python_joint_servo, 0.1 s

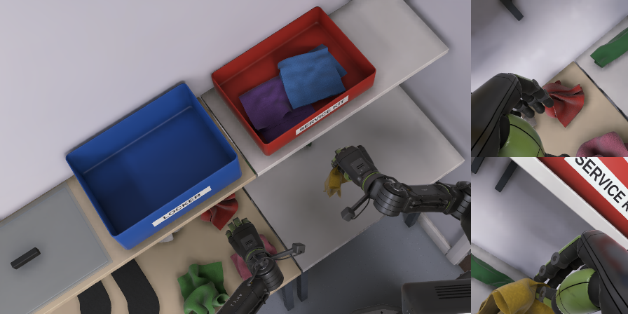R joints 42 24 -40 128 3 -98 47, 508 -120 289, 42 -2 -91, 91 -3 42, 0, tips 16 37 125, 25 51 126, 5 51 127, -13 47 121, -27 49 109. L joints 89 52 -111 120 26 -59 88, 509 173 172, 21 -2 -98, -97 10 -21, 63, tips 15 -8 124, 21 -85 125, 4 -85 125, -13 -86 121, -28 -88 109. Torso joints 467. Base. Camera 51 321 1932, 36 -13 -92, -55 -83 -10
right.servo_j([0.725, 0.428, -0.694, 2.239, 0.056, -1.718, 0.817])
right.gripper.move(0.000)
right.move_thumb(0.016, 0.037, 0.125)
right.move_index(0.025, 0.051, 0.126)
right.move_middle(0.005, 0.051, 0.127)
right.move_ring(-0.013, 0.047, 0.121)
right.move_little(-0.027, 0.049, 0.109)
left.servo_j([1.558, 0.900, -1.930, 2.090, 0.451, -1.031, 1.528])
left.gripper.move(0.063)
left.move_thumb(0.015, -0.008, 0.124)
left.move_index(0.021, -0.085, 0.125)
left.move_middle(0.004, -0.085, 0.125)
left.move_ring(-0.013, -0.086, 0.121)
left.move_little(-0.028, -0.088, 0.109)
torso.move(0.467)
base.move(0.000, 0.000, 0.000)

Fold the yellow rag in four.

right.move_thumb(0.019, 0.068, 0.110)
right.move_index(0.019, 0.035, 0.118)
right.move_middle(0.005, 0.039, 0.121)
right.move_ring(-0.013, 0.048, 0.122)
left.move_index(0.021, -0.086, 0.125)
left.move_little(-0.027, -0.088, 0.109)
